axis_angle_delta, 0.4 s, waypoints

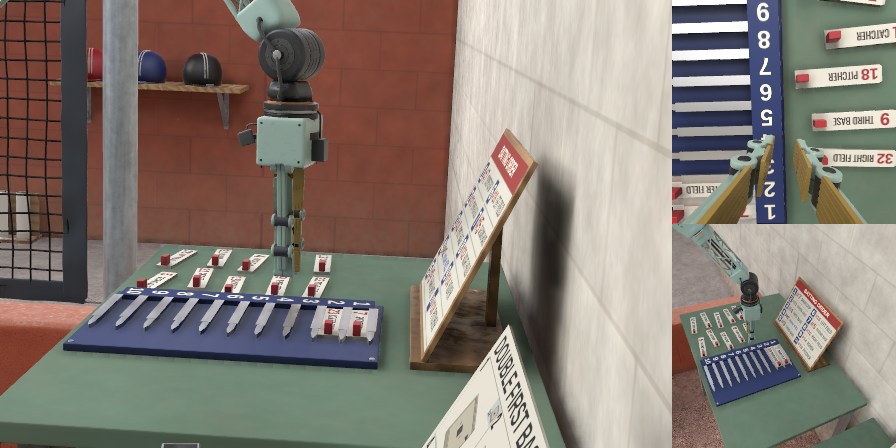R 815 -291 82, 1 -1 -100, 16 99 -1, 30. Camera 1005 -2039 489, -6 98 -19, 100 7 4

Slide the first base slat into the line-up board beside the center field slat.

position: -3.3 7.1 0.0; rotation: 0.02 0.02 1.00 29.9
